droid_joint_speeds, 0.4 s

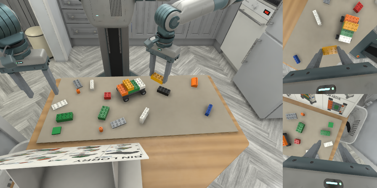R joints 104 37 -103 93 -79 84 46, 650 -220 159, 1 0 -100, 15 -99 0, 76. L joints 108 46 -109 115 -82 80 23, 546 236 134, 0 1 -100, -69 -73 -1, 62. Torso joints 568. Base. Camera 1064 92 594, -67 9 -74, 8 100 5

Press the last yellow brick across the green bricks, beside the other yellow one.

[0.00, 0.00, 0.00, 0.00, 0.00, 0.00, 0.00, 0.41, -0.11, -0.37, 0.03, 0.09, -0.10, -0.11, -0.16, 0.59, 0.001, 0.000, 0.000, 0.000]
